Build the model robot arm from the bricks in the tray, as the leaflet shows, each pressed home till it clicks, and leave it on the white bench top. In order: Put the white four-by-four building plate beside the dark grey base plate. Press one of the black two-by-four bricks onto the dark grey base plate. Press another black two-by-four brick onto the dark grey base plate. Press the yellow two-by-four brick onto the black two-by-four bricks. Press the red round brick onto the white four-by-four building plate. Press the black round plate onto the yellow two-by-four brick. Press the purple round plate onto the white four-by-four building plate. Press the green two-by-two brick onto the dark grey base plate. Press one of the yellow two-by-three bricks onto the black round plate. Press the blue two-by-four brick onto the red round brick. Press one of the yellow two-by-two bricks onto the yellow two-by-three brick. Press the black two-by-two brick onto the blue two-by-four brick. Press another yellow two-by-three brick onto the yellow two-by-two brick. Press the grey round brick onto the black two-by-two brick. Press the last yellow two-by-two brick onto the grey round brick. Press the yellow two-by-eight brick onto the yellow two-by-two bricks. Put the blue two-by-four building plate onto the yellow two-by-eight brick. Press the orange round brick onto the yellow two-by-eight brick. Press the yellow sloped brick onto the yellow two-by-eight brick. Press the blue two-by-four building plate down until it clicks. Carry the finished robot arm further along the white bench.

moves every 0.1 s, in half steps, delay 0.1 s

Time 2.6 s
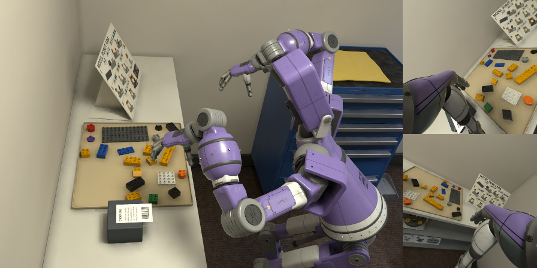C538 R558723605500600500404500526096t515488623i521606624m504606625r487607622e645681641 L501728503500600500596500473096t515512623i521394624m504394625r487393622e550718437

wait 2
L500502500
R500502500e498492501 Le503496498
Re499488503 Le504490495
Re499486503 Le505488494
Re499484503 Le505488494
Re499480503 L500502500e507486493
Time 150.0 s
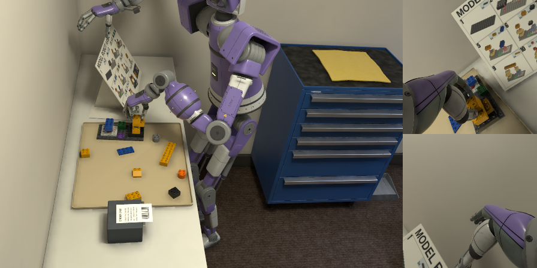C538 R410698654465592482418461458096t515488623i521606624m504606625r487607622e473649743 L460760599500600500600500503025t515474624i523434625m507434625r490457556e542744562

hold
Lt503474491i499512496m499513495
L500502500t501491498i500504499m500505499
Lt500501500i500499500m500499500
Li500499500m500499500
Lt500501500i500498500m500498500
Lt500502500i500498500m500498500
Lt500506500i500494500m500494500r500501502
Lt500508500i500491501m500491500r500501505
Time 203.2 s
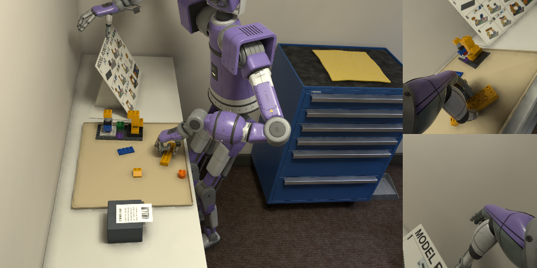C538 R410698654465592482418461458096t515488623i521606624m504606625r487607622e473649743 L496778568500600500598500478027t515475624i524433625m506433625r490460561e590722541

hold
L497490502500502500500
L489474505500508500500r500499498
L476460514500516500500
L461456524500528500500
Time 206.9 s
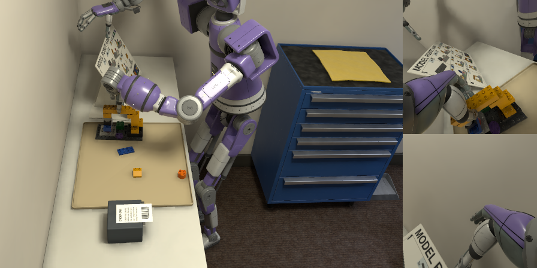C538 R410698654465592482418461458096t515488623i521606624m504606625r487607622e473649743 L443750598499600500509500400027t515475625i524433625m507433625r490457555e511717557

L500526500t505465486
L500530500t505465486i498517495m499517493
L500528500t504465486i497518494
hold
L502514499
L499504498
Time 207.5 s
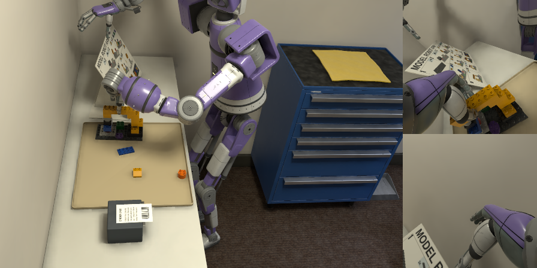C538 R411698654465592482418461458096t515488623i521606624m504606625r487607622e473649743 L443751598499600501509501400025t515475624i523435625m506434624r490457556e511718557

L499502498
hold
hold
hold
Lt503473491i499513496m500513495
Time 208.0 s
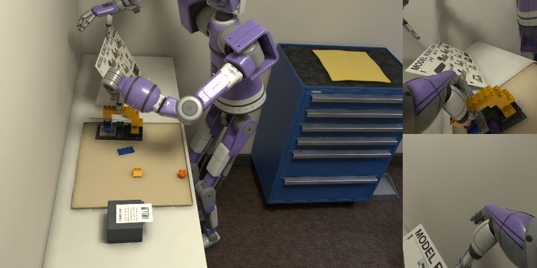C538 R410698654465592482418461458096t515488623i521606624m504606625r487607622e473649743 L443751598499600500509500400026t514475624i523434625m506434625r490457556e511718557

Lt501491498i500505499m500505499
Lt500501500i500499500m500499500
Lt500501500i499499500
Lt500501500i499498500m500498500
Lt500502500i500498500m500498500
Lt500506500i500494500m500494500r500501501
L500500500t500510500i500489500m500488500r500501505
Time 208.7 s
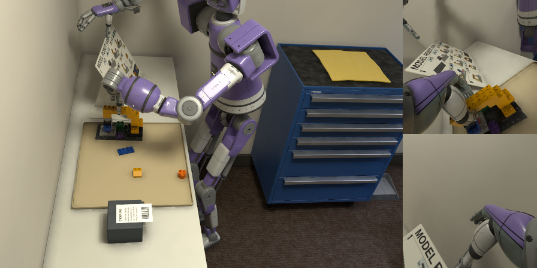C538 R410698654465592482418461458096t515488623i521606624m504606625r487607622e473649743 L443751598499600500509500400032t514478624i523431625m506431625r490457556e511718557

Lt501513500i500485500m500485500r500501505
Lt501515500i501484500m500484500r500501505
Lm500490500r500501505
Lt500506500r500501504
Lr500501503
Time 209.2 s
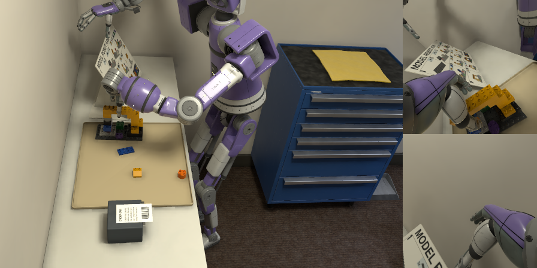C538 R410698654465592482418461458096t515488623i521606624m504606625r487607622e473649743 L443751598499600500509500400069t515495624i524411625m506411625r490459564e511718557

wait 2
L500500500
L500498500
L500494500
L500490500
L502480496500492500500
L503472491500484500500
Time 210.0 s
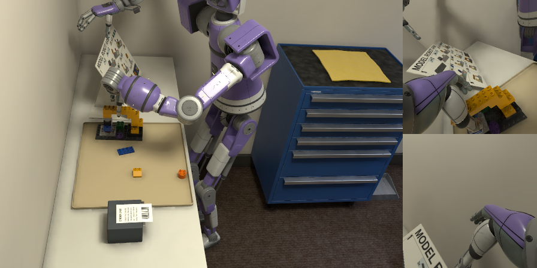C538 R410698654465592482418461458096t515488623i521606624m504606625r487607622e473649743 L443750598499600500509500400071t515496624i524411625m506411625r490460566e511717557

L504476485500474500500
L505486482500466500500
L508494483502464499500
L506494481502462499500
L508496480500462500500
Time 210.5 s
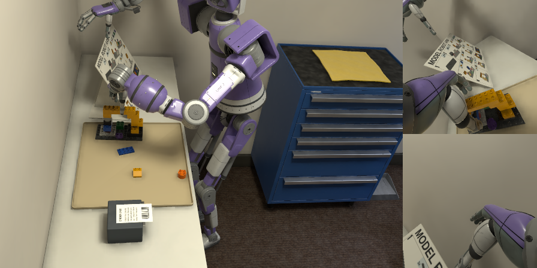C538 R410698654465592482418461458096t515488623i521606624m504606625r487607622e473649743 L445745594500600500534500406071t515496624i524411625m506411625r490460566e517719552

L508498480500464500500
L508500480500464500500
L505500479500462500500
L506502481500462500500
L506500481500462500500
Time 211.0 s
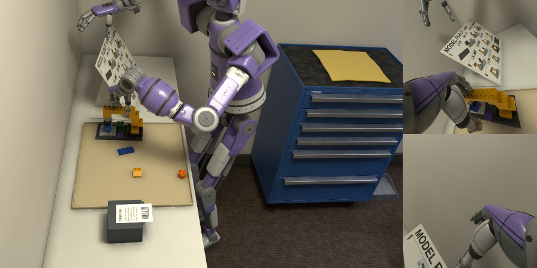C538 R410698654465592482418461458096t515488623i521606624m504606625r487607622e473649743 L447744589500600500566500424071t515496624i524411625m506411625r490460566e526721547

L508506480500462500500
L508510480500464500500
L507520478500462500500
L505528479500462500500
L506532481500464500500
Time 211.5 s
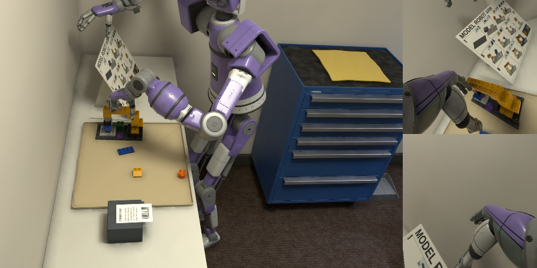C538 R410698654465592482418461458096t515488623i521606624m504606625r487607622e473649743 L449746583500600500588500453071t515496624i524411625m506411625r490460566e533725545

L506530481500464500500
L506532481500462500500
L508532480500462500500
L508530480500464500500
L508532480497462499500
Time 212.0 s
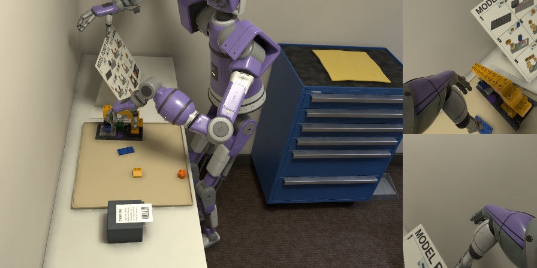C538 R410698654465592482418461458096t515488623i521606624m504606625r487607622e473649743 L451755578500600501599500487071t515496624i524411625m506411625r490460566e540730547

L506532481497462499500
L506530481500464500500
L506532481500462500500
L506532481500464500500
L506530484500472500500
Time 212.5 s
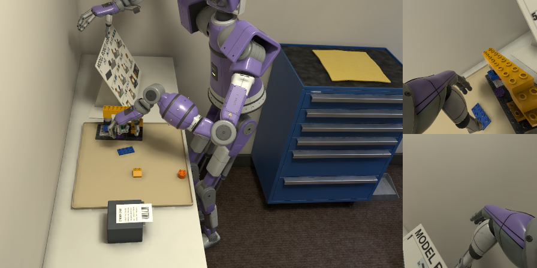C538 R410698654465592482418461458096t515488623i521606624m504606625r487607622e473649743 L453764572500600500597500523071t515496624i524411625m506411625r490460566e544736551

L505528489499478498500
L503522493497486499500
L501518497
L500512500500498500500
hold
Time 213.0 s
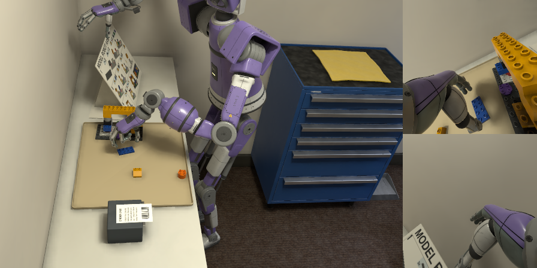C538 R410698654465592482418461458096t515488623i521606624m504606625r487607622e473649743 L454770569500600500592500540071t515496624i524411625m506411625r490460566e546739554

hold
L500500500
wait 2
L500518500
L500534500500498500500
L500532500
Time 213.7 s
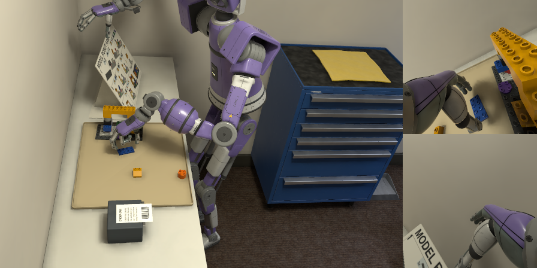C538 R410698654465592482418461458096t515488623i521606624m504606625r487607622e473649743 L454774569500600500591500541071t515496624i524411625m506411625r490460566e546740555

L500520500
L500512500
L500506500
L500502500
hold
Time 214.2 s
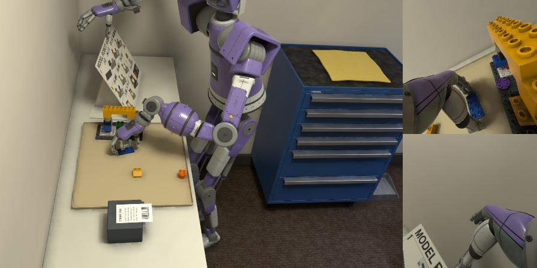C538 R410698654465592482418461458096t515488623i521606624m504606625r487607622e473649743 L454778569500600500591500542071t515496624i524411625m506411625r490460566e547741557

hold
Lt500497500i500503500m500503500
Lt500495500i500505500m500505500
Lt500495500i500505500m500505500
Lt500495500i500505500m500505500
Lt500496500i500505500m500505500
Lt500496500i500505500m500505500
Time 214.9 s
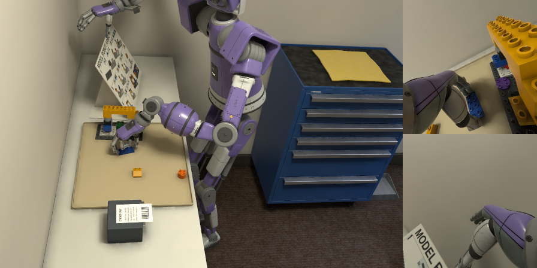C538 R410698654465592482418461458096t515488623i521606624m504606625r487607622e473649743 L454778569500600500591500542059t515491624i524417625m506417625r490460566e547741557

Lt500496500i500505500m500505500
Lt500496500i500505500m500505500
Lt500496500i500505500m500505500
Lt500496500i500505500m500505500
Lt500496500i500502500m500500499
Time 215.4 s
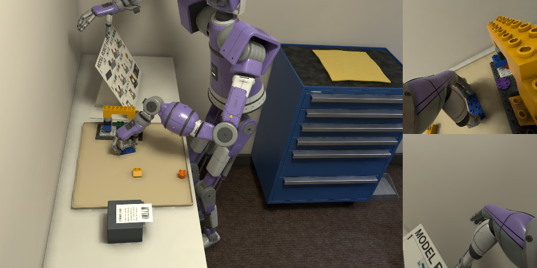C538 R410698654465592482418461458096t515488623i521606624m504606625r487607622e473649743 L454778569500600500591500542047t515486624i524424625m506424626r490460566e547741557

Lt500495500i500499500m500499500
Lt500495500
Lt500495500
Lt500495500
Lt500494500
hold
Lt500494500
hold
Lt500493500
Lt500493499
Lt500492499
hold
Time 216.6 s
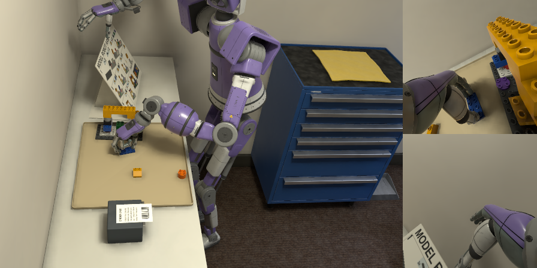C538 R410698654465592482418461458096t515488623i521606624m504606625r487607622e473649743 L454778569500600500591500542043t515480625i524422626m506422626r490460566e547741557

Lt500496499m500502499
Lt501492499i499504500m500504499r500500499
Lt501491498m500505499r500500497
hold
Lt501490498r500500497
Lr500500497
Li500503499
Lr500499497
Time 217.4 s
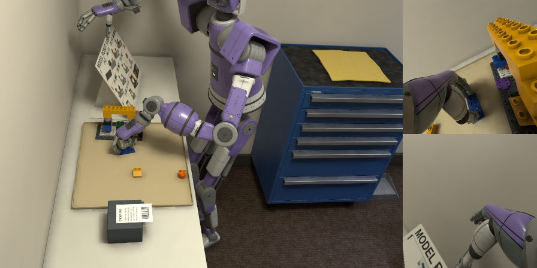C538 R410698654465592482418461458096t515488623i521606624m504606625r487607622e473649743 L454778569500600500591500542040t515479625i524423626m506423625r490460562e547741557

hold
L500498500
L500492500r500499498
L499482498e495492489
L500474500
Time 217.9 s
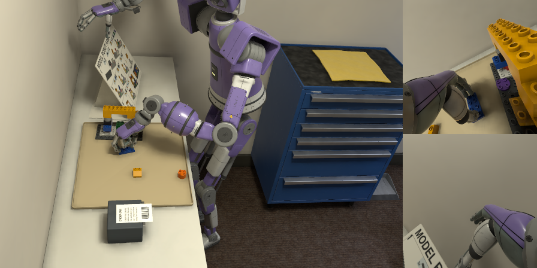C538 R410698654465592482418461458096t515488623i521606624m504606625r487607622e473649743 L454776569500600500591500542038t516477624i524425625m506422626r490458558e547741556

L497466509500504500500
L491456523500508500500t500496499i500499500m500504499r500500501
L485438539500512500500t500497499
L482420551500516500500r500500502
L479410555500518500500
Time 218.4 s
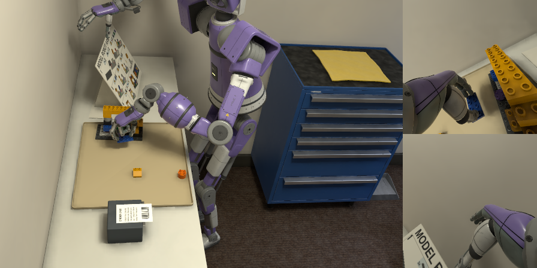C538 R410698654465592482418461458096t515488623i521606624m504606625r487607622e473649743 L451763575500600500594500535038t516477624i524425625m506421626r490458558e542739555

L479410558499520498500r500501502
L477418562501520497500
L476430565502522499500t500495499
L478460561500520500500t500494499i500501500m500504499r500499499
L482488548500516500500m500505499
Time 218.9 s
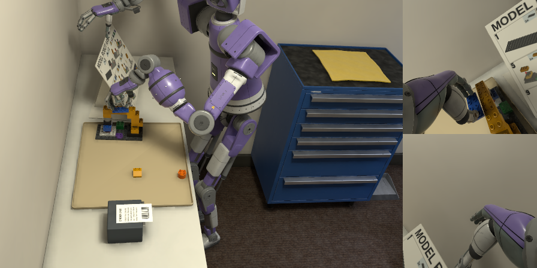C538 R410698654465592482418461458096t515488623i521606624m504606625r487607622e473649743 L445741592500600500599500516039t516477624i524425625m506421626r490459560e524732559

L489506527500510500500t500493499r500499498e490496507
L496512512
hold
L498506501r500500499
Lt500496499i500499500m500504499
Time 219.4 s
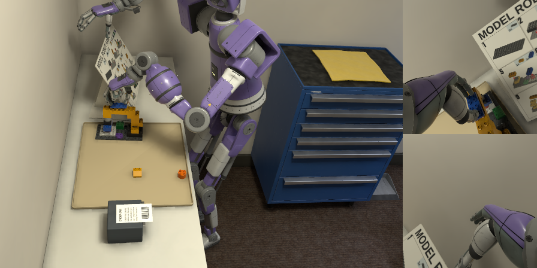C538 R410698654465592482418461458096t515488623i521606624m504606625r487607622e473649743 L443743598500600500599500510038t516476624i524426625m506421626r490458558e520731562

Lt500497500r500500501
hold
Lr500501502
hold
L504506502
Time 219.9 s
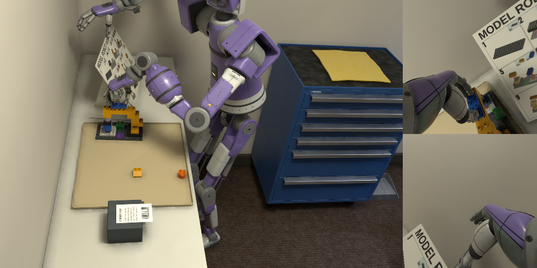C538 R410698654465592482418461458096t515488623i521606624m504606625r487607622e473649743 L443743598500600500599500510038t516477625i524425625m506421626r490458559e520731562

L507512503
L504510499
L502504499
hold
Lt500496499
Lt500495499i500501500m500505499
Lt500494499r500499499
hold
Lr500499498
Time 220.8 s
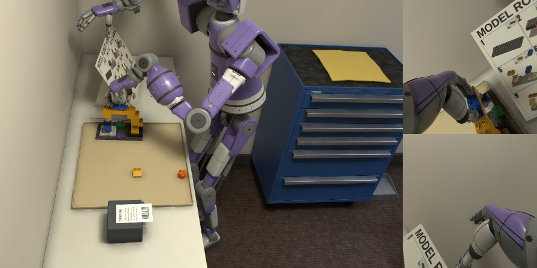C538 R410698654465592482418461458096t515488623i521606624m504606625r487607622e473649743 L443744598500600500599500510038t515476624i524425625m506421626r490458559e521732562

L500504500t500492498i500502500m500506499
L500512500t501487497i499505500m500508498
L500520500m500509498r500500499
L502528499t501486497r500499499
L502532499
L502532499
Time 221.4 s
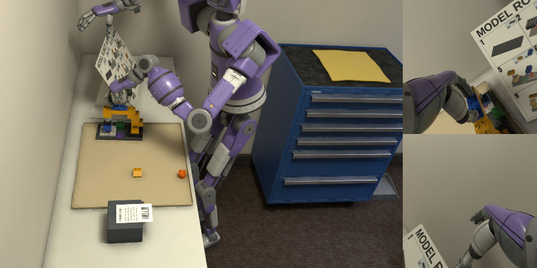C538 R411698654465592482418461458096t515488623i521606624m504606625r487607622e473649743 L443745598498600500599502510037t515477624i523427625m506422625r490457557e522733562

hold
L502518499
L502504499
L500502500
hold
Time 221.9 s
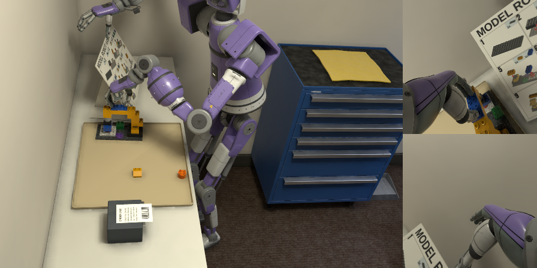C538 R410698654466592482418461458096t515488623i521606624m504606625r487607622e473649743 L443745598499600500599501510037t515477625i523427625m507422626r490457557e522733562

hold
hold
L500510500
L500516500
L502524499
L502532499
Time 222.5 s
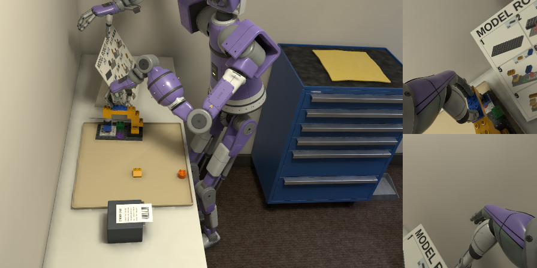C538 R411697654465592482418461458096t515488623i521606624m504606625r487607622e473649743 L443745598499600500599501510037t515477625i523427625m507422626r490457557e522733562

L502534499
L502534499
hold
L502532499
L503518501
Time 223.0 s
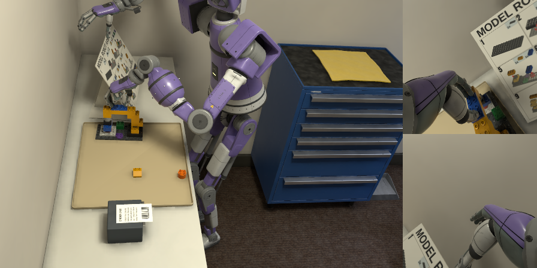C538 R411698654465592482418461458096t515488623i521606624m504606625r487607622e473649743 L443745598497600500599503510037t515477625i523427624m506422625r490457557e523733562

L503504501
L500502500
L500502500
hold
hold
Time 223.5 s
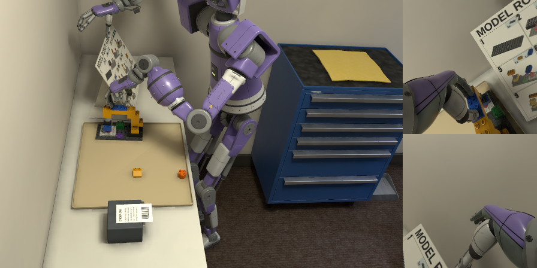C538 R411698654465592482418461458096t515488623i521606624m504606625r487607622e473649743 L443745598499600500599501510037t515476625i523427625m507422626r490457557e522733562

L500502500r500500499
L500500500t500493498i500499500m500505498r500501501
Lt500505500i500493501m500499499r500501505
L500498500t500514500i501489500m500495499r500503509
L500496500t500518501i501490501m500492501
L502490499500502500500i500494500r500501505
